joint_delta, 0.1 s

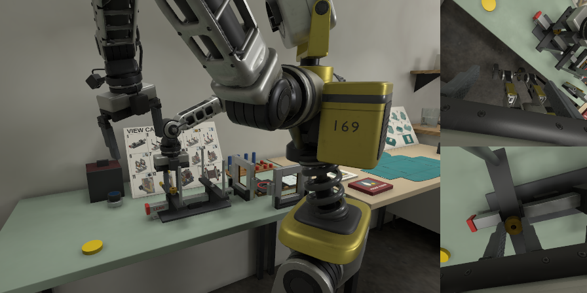R joints 89 -3 -112 68 -83 69 98, 461 57 99, 1 0 -100, -47 -88 0, 27. L joints 5 130 -1 130 -46 57 27, 322 275 321, 13 -23 -97, -1 -97 23, 110. Torso joints 466. Base. Camera -161 613 450, 58 -78 -24, -80 -60 -1

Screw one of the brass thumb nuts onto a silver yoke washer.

R504496491496510496797473 L499500500500500500500500 B500500500
